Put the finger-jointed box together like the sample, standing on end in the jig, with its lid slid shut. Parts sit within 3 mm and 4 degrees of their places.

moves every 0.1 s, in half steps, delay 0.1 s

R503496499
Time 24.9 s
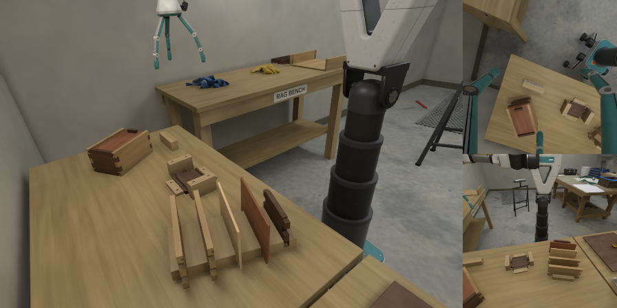C529 R450540498500600500546500411175t500404700i583548700m417548700e520480556

B496501500
B486505500
B472510500
B459515500
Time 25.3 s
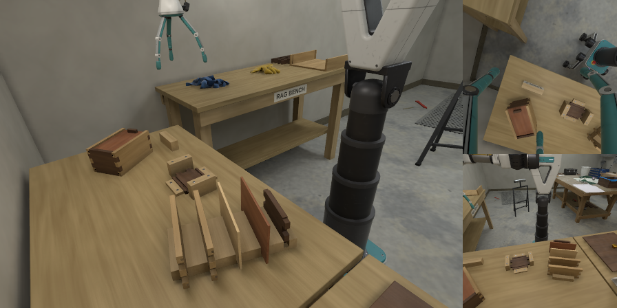C529 R455541499501600500546500411175t500404700i583548700m417548700e526480557

B450518501
R508494495 B445520501
B444519500
B447518500
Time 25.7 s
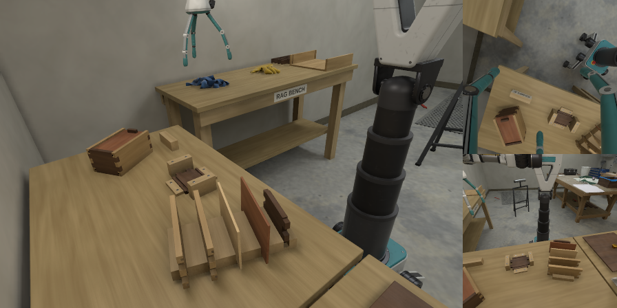C529 R480540501500600500546500411175t500404700i583548700m417548700e550480560

B455515500
B466511500
B479506500
hold
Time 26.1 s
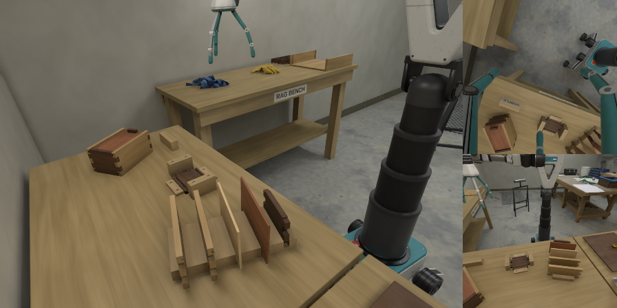C529 R496540504500600500546500411175t500404700i583548700m417548700e566480562

hold
hold
hold
hold
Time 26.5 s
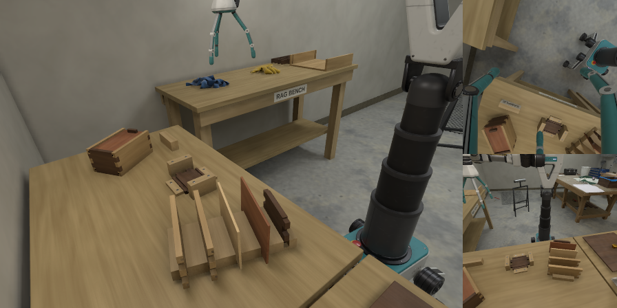C529 R495541505501600500546500411175t500404700i583548700m417548700e566480562

hold
hold
hold
hold
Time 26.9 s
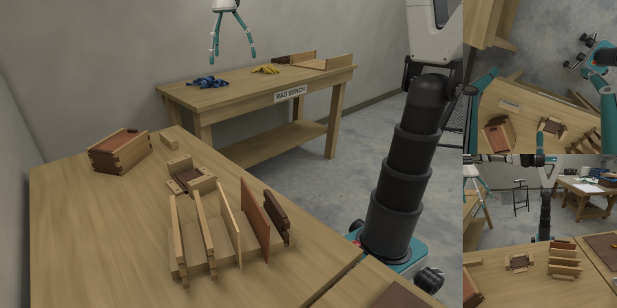C529 R496540504500600500546500411175t500404700i583548700m417548700e566480562

hold
Rt500504499i496498499m504498499
Rt500515503i485492504m515492504
Rt500529507i475486507m525486507
Rt500529505i475485505m525485505
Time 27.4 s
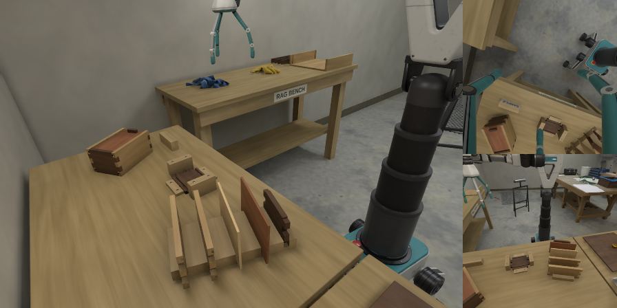C529 R496540504500600500546500411148t500419703i570541703m430541703e566480562

Rt500529503i481489502m519489502
Rt500529501i488493500m512493500
Rt500529499i489494499m511494499
Rt500526497i490494498m510494498
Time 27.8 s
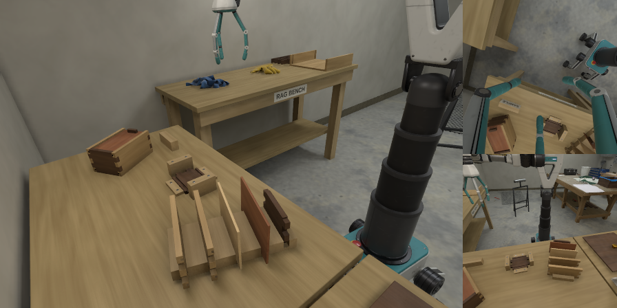C529 R496540504500600500546500411089t500459706i548528705m452528705e566480562

Rt500518496i492495498m508495498
Rt500514495i493496497m507496497
Rt500509497i493496497m507496497
Rt500505498i493496497m507496497
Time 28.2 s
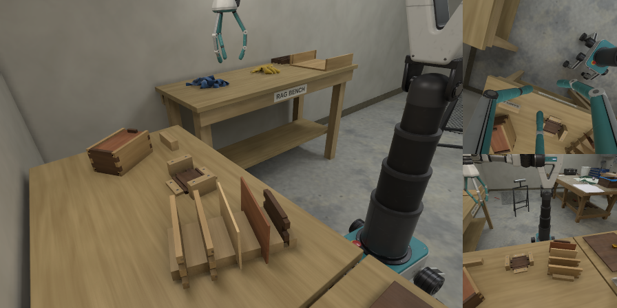C529 R496540504500600500546500411057t500481700i537521702m463521702e566480562

hold
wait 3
R505494498
R506494496
hold
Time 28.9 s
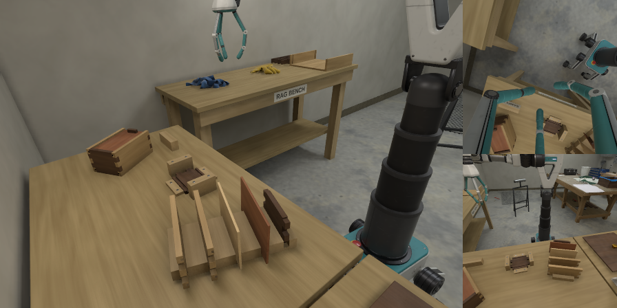C529 R496540504500600500546500411050t500482700i533519700m467519700e566480562

R505496498
hold
hold
R497504467495492502500
R490510435490482505500
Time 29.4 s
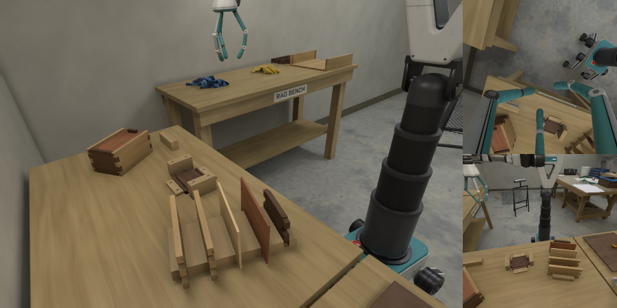C529 R496540503500600500547500412050t500482700i533519700m467519700e566480562

R481518400487472508500
R475524380484468509500
R474526372482466508500
R473528369480464508500
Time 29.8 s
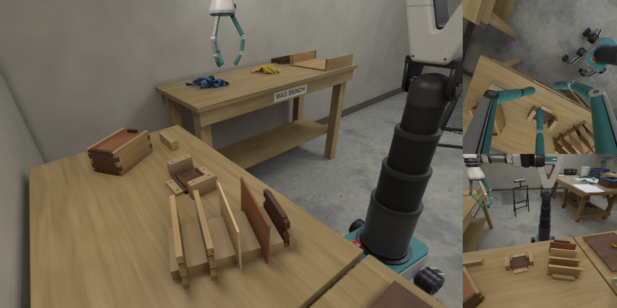C529 R492544485497600491561495421050t500482700i533519700m467519700e558484557

R474528367480464508500
R472528366480464510500
R474530367480464510500
R474530367480464510500
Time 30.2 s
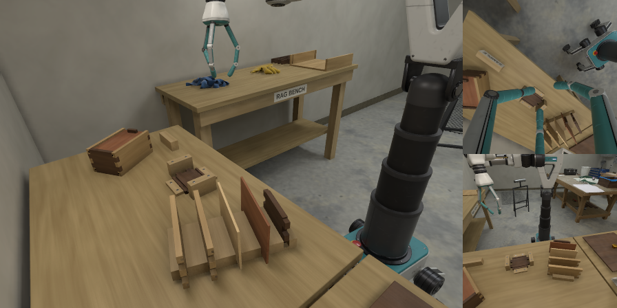C529 R486549463496598479576490436050t500482700i533519700m467519700e547490548

R474530367480464510500e449536441
R471530368480464510500e450534437
R474532367480464510500
R473532369480464510500
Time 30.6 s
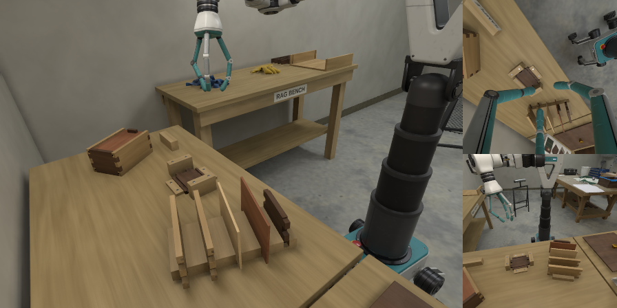C529 R481554441497595468588487454050t500482700i533519700m467519700e538497537

R473534369480464510500
R471534368479464512500
R474536367479464512500
R473538369480464510500
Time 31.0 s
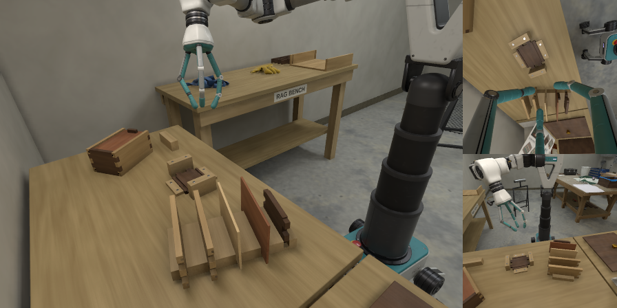C529 R476560419500590457596488475050t500482700i533519700m467519700e531504524

R473538369480464510500
R473540369480464510500
R473542369480464510500e472534390
R473544369480464510500
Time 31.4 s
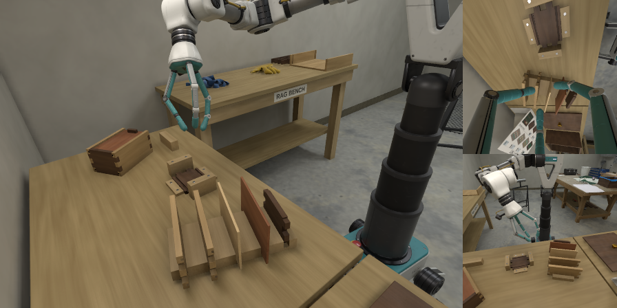C529 R471568394507584447600491499050t500482700i533519700m467519700e525511506

R474546372479464512500
R475550374481466512500
R481556387481468510500
R488556404484472509500
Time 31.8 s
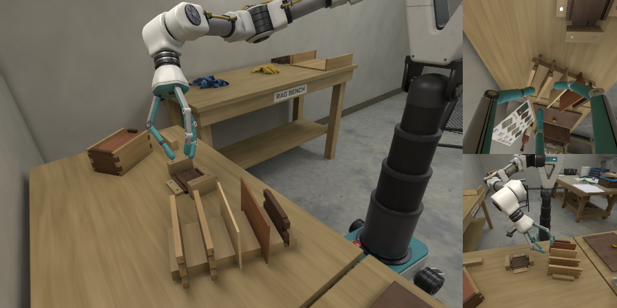C529 R467575376513579440598496518050t500482700i533519700m467519700e523515485

R495542438489482507500
R501522468494490504500
hold
hold
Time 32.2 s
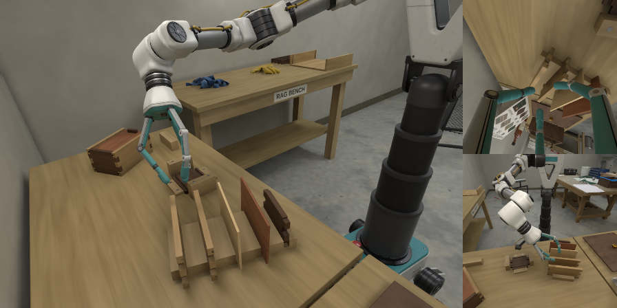C529 R467580368517577438597500526050t500482700i533519700m467519700e523517475

R502498501
hold
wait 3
R494508500
R487524500500498500500
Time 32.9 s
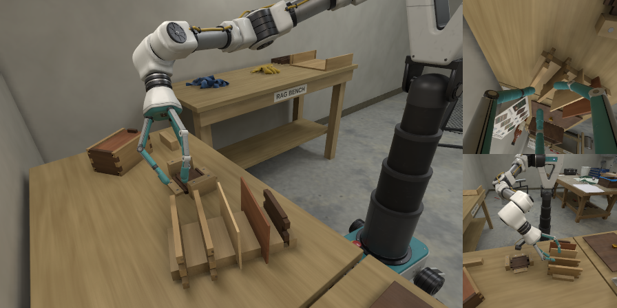C529 R466581368517577438597500526050t500482700i533519700m467519700e523517474

R489546490
R499564480
R508576473501500503500
R510578472501500503500
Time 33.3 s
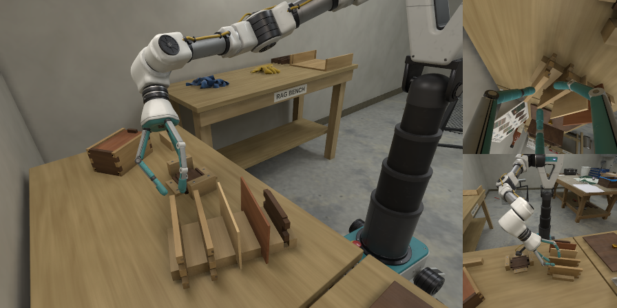C529 R465590366518576438596500527050t500482700i533519700m467519700e525520467

R511568476
R510556478
R510544484
R509532488
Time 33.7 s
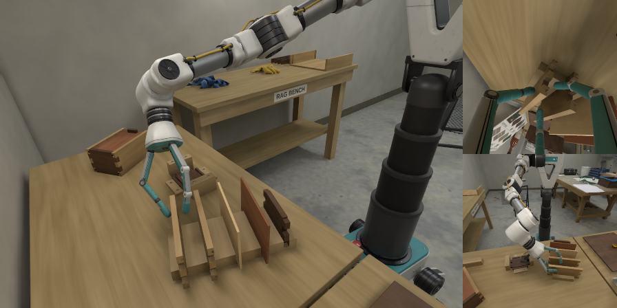C529 R466600362517577438596500527050t500482700i533519700m467519700e528522458

R506518494
hold
R504500499
hold
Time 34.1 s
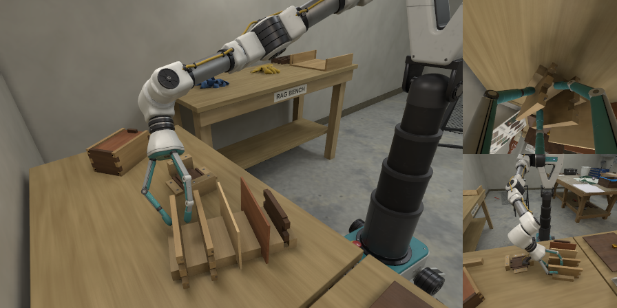C529 R466603361517577438596500527050t500482700i533519700m467519700e529523455

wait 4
R506494502
hold
hold
R506496502
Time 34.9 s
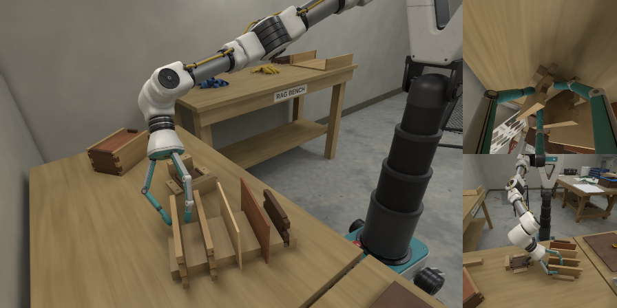C529 R466603361517577438596501527050t500482700i533519700m467519700e529523456

hold
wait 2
Rt500514499i486492500m514492500
hold
Rt500513499
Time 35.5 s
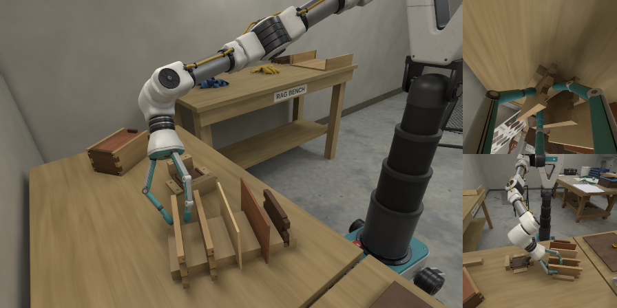C529 R465603361517577438596501527030t500489700i523513700m477513700e528523456

Rt500517496
Rt500521494m503498499
Rt500524491m503496498
Rt500524489i499497499m504492498
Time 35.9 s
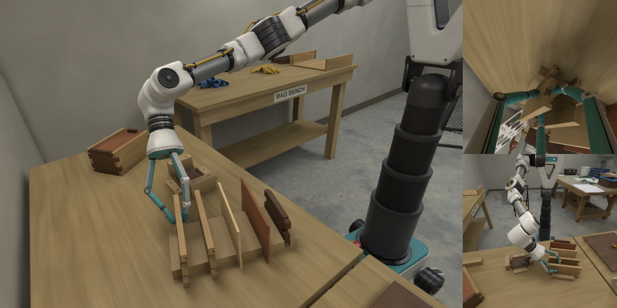C529 R465603361517577438596501527024t500495700i520515700m480516700e528523456

Rt500520490i498492498m504487497
Ri498488497m505482496
Rt500517491i497484497m505477496
hold
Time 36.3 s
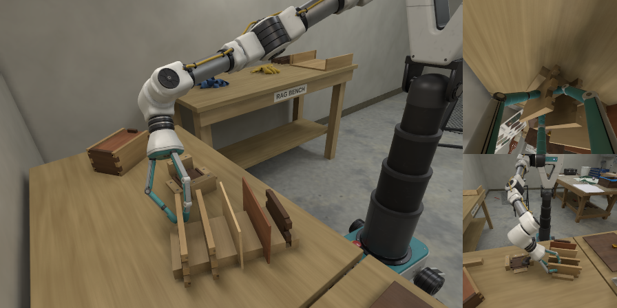C529 R466603361517577438596501527023t500495699i520514699m480514699e528523456

hold
hold
R506478500e492490505
R506456500502500501500e488482521
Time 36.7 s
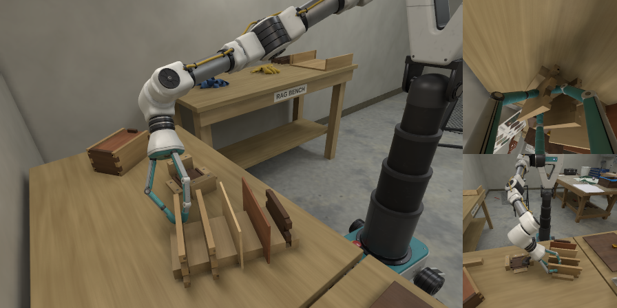C529 R466603361517577438596500527023t500492699i519512699m480511700e528523456

R504426499508500503500e480470533
R506404500516500504500
R507398498527500508500
R508406496537500509500t500507499i500498501m502500500
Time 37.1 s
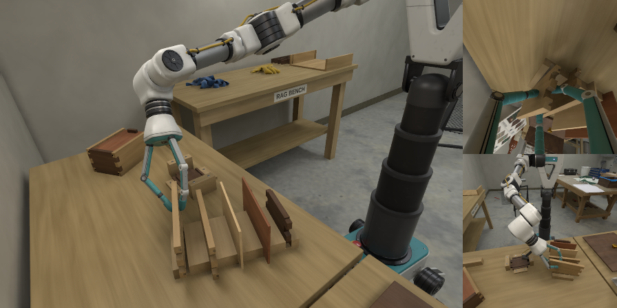C529 R466590362516581444596500527023t500492699i519512699m480511700e525517462

R508416495545500512500t500510498i500497501m503501499
R508422495547500513500t500513497i500496501m504500499
R510424497548500515500t500516495i500493500m504496498
R508424501548500515500t500517494i499491499m503490498
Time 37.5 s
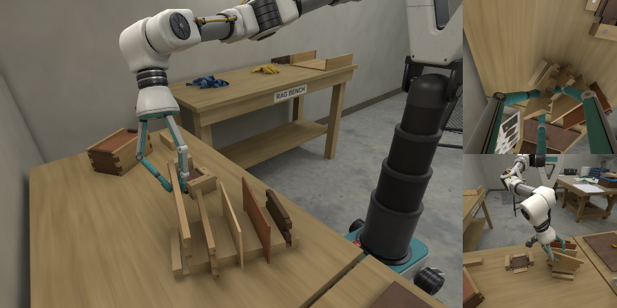C529 R466579362510594466596500527024t500495700i521514701m482517700e523506455

R509426505548500515500t500517492i497488497m502484496
R511426506548500513500
R512428509548500513500
R513430511547500513500t500502498i498496498m500492500
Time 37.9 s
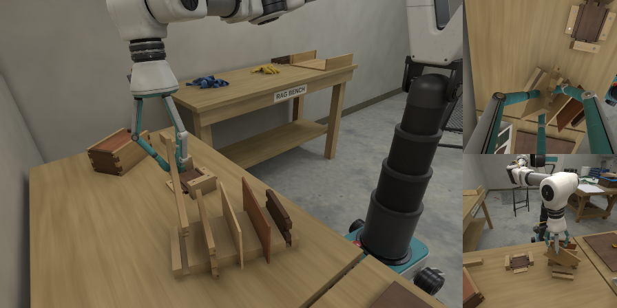C529 R467568365502600492596500527023t500495699i520513700m481515699e525496442

R512434513544494514500t500503498i498494498m500489501
R513440517541486515500t500506497i498492498m500487501
R513448517538476514500t500511496i499491499m502487501
R514456520533468514500t500517494i500490499m504490498
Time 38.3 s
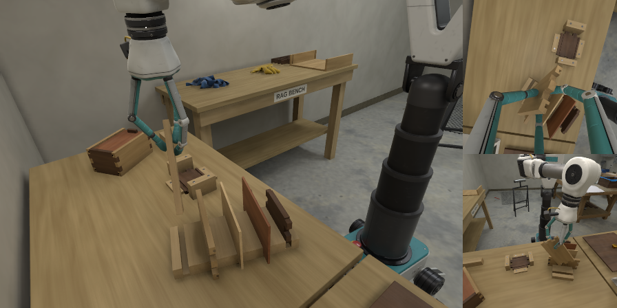C529 R467558369494599516594500533023t500490700i518512699m479509701e530489430

R515462523531464513500t500522493i501489500m506493497e501482503
R516466525529462515500
R516470527527462514500
R516472527524462515500t500505498i499497499m501498497
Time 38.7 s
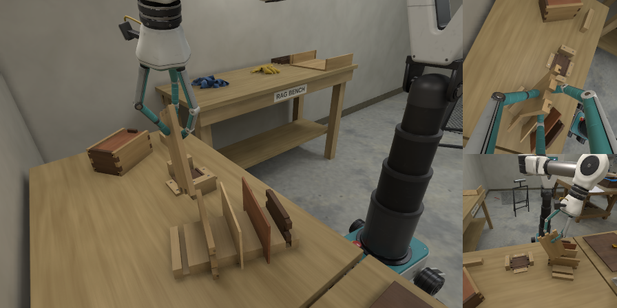C529 R468552374481594529585501552023t500494700i520513700m481513701e529486433

R517476530524462517500t500507497i498495498m500496496
R518478532523462519500t500509495i498494497m499494495e477480553
R519482535523462519500t500513494i497492497m500490496e478470554
R519486537522462521500t500515493i497490497m501488498
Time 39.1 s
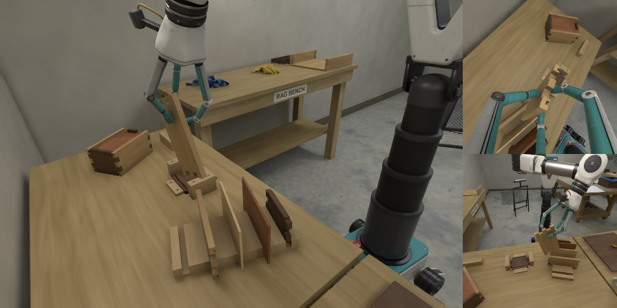C529 R469548379465587535572501570023t500493699i519513699m480514697e525483441

R520492539520462520500t500518494i498488499m502486501e479462558
R519498541518462521500e481462559
R519500543517462523500e483464560
R520502544517462523500e484478562
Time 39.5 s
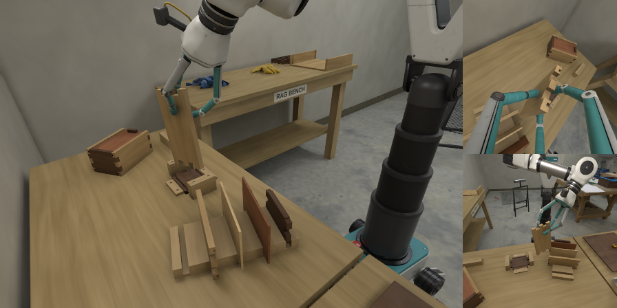C529 R470547386446577534555501584023t500493700i519513699m479512700e521477451

R520506544515460524500t500506498i501497500m502499499e484486567
R520510544513460524500t500508497i501495500m504498499e485492571
R517512547508458518500t500511496i501493500m505497498
R517514548504456512500t500514495i501491500m505494498
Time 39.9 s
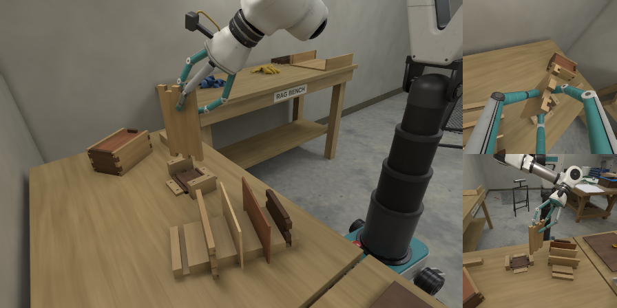C529 R472548392430566525534500594024t500493699i520513700m481515700e519475462

R516518550502454505500t500517494i500489499m504490498
R515522552501452503500t500519494i498489498m503486498e493512625
R515524552500452500500
R514526550500452500500
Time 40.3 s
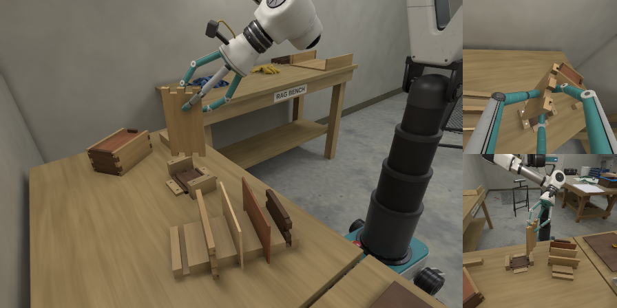C529 R473552400424564506508500600023t500494700i521512700m482515700e517476481

R513526547500452500500t500503497i497498498m499493499
R512530545500452500500t500505496i496497497m498490499
R510534542500450500500t500507495i495495497m498487499
R509536539500450500500t500512494i497492497m500488498
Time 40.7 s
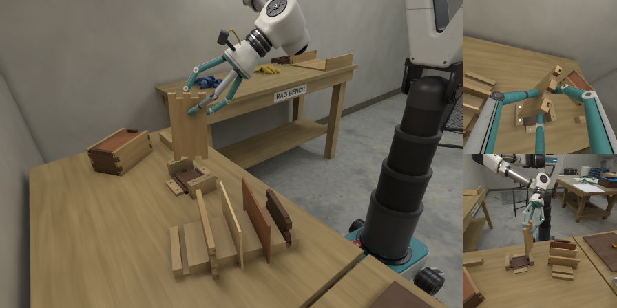C529 R475557406425565485481500598024t500492699i518514699m479510700e520479501

R508538537500450500500t500516493i499489498m502490498
R509540533500450500500t500521493i501487499m505493498
R507544528500450500500e541520598
R505542521500454500500e537516579
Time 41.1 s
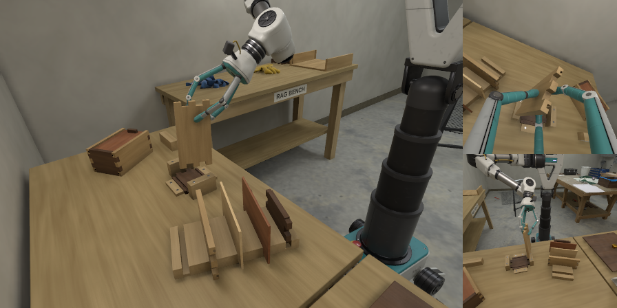C529 R476564410432565465454500589023t500493699i519514699m480512700e526482519

R503530514500466500500t500504500i501497501m502499500e527510554
R504518508t500506500i501494501m502498500e516508531
Rt500509499i501492501m503496499e510504519
Rt500512497i500490500m503493499
